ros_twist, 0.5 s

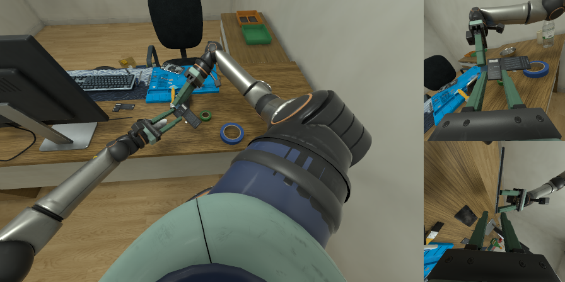R 455 -277 181, 9 84 -54, -21 55 81, 29. L 430 -236 164, -1 -99 -14, -96 5 -28, 33. Camera 84 -51 598, 33 -38 -86, -76 -65 0

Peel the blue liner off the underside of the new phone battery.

right_twist: {linear: {x: 0.000, y: 0.000, z: 0.000}, angular: {x: 0.00, y: 0.00, z: 0.00}}
right_gripper: {position: 0.000}
left_twist: {linear: {x: 0.000, y: 0.000, z: 0.000}, angular: {x: 0.00, y: 0.00, z: 0.00}}
left_gripper: {position: 0.000}
